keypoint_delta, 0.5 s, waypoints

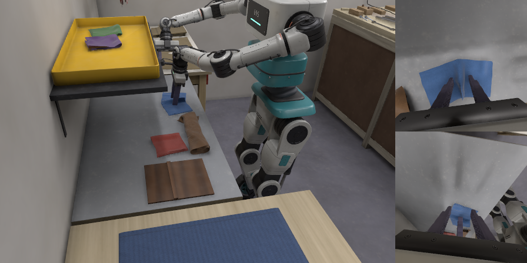R -149 669 1543, 6 82 -57, 98 7 20, 60. L -106 735 1364, -17 98 12, -20 -16 97, 47. Base. Camera 756, 1 56 83, 100 -1 0

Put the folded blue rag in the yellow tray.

R500500500 L500499500501502490497499509 B500500500
